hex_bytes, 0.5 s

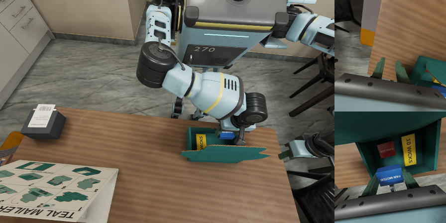R 269 585 226, 0 100 0, -100 0 4, 59. L 480 567 129, 1 100 -1, -100 1 2, 30. Base. Camera 1497, 4 87 48, 100 -4 0

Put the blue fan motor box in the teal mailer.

7F67F6B2B8008008007F2800800800800800800BA7800800800
